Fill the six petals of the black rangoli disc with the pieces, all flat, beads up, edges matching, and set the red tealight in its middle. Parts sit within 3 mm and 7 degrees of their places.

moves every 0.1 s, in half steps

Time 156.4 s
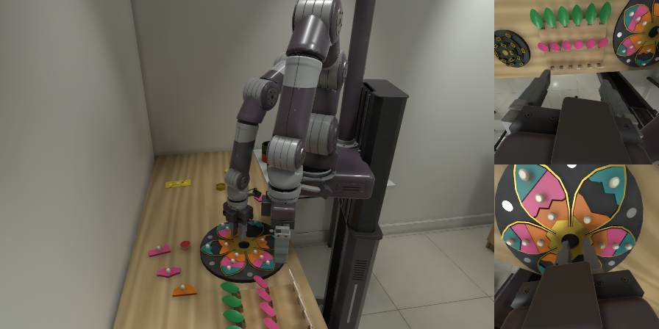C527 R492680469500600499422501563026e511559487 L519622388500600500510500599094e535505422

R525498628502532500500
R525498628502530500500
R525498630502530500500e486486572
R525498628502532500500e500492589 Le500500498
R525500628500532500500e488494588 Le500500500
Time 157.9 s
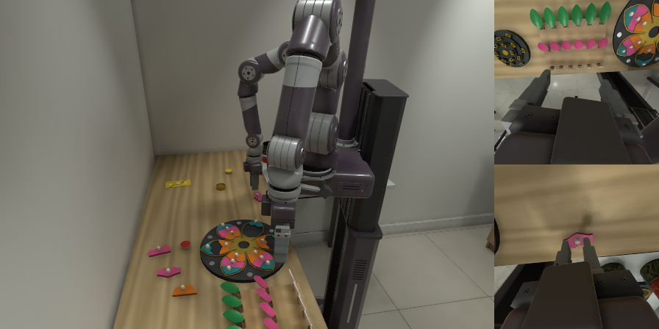C527 R507679550500600499479501598026e505552551 L519622388500600499510501599094e535506422

hold
hold
hold
R508510503
R515520504
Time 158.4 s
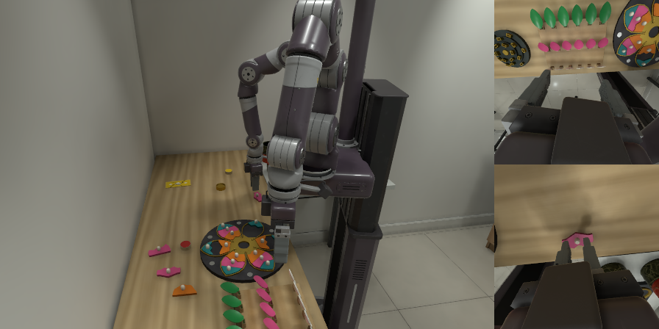C527 R508681550501600500479500598026e505553551 L519622388500600499510501599094e535506422

R519530504
R516538502
R510536501
R504528500
R502518500
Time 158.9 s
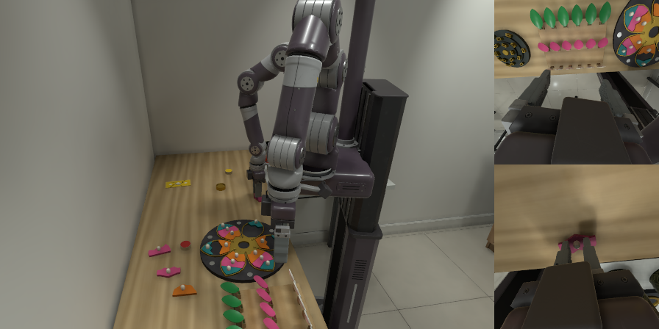C527 R511690550501600500479501598026e504563553 L519622388500600499510501599094e535506422

R500512500500500502482
hold
hold
hold
R502498502
R502488502500500500496
